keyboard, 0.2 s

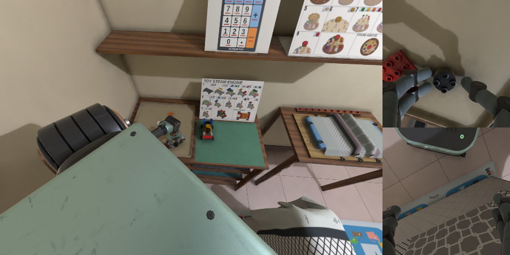R 275 997 -264, 0 100 0, 48 0 87, 126, tips 0 -75 146, 12 74 147, -12 74 147. L -102 858 448, 0 100 0, 95 0 31, 41, tips 0 30 145, 12 -29 146, -12 -28 146. Base. Head 44 56. Camera 1685, 0 83 56, 100 0 0

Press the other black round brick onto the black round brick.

L> x1
